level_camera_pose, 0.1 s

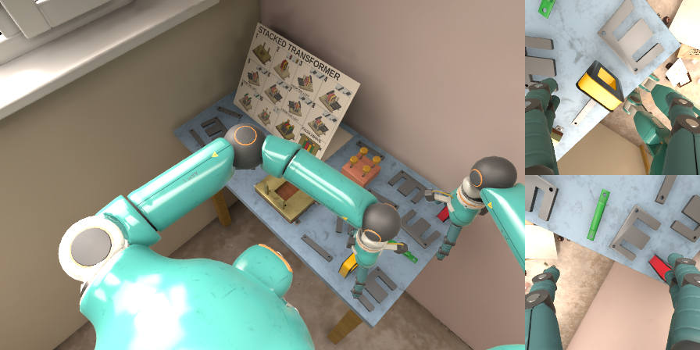R 401 781 333, 0 100 0, 31 0 95, 126, tips 0 -75 146, 12 74 147, -12 74 147. L 187 815 259, -1 100 0, -16 0 -99, 126, tips 0 75 145, 12 -74 147, -12 -74 147. Base. Camera 916, -5 84 54, 100 6 0
R600695333500600500531500595126t500500500i500500500m500500500 L547704315499600500484500401126t500500500i500500500m500500500 B500500500

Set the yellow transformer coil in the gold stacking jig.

R600696333500600500534500594126t500504500i500497500m500497500 L547704315499600500481500402126t500496500i500503500m500503500
